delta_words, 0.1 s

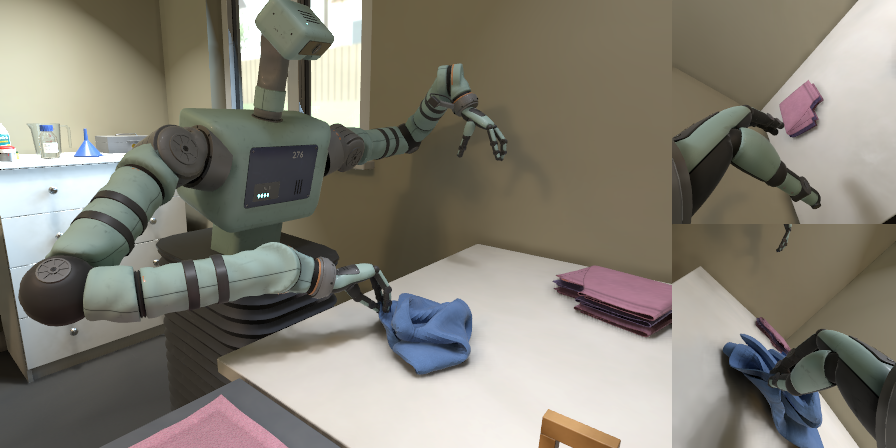R 79 313 700, 55 82 17, 78 -57 25, 0, tips 14 33 105, 18 41 105, 3 42 107. L 347 82 1062, 0 100 0, -73 0 68, 81, tips 13 10 103, 18 -89 104, 3 -90 105. Base. Camera 366, 0 23 97, 100 -1 0

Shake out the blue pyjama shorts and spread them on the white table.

R left 2 up 17 near 1 tipaway 1 ccw 1t503531483i498481489m502486492 L right 0 B500500500
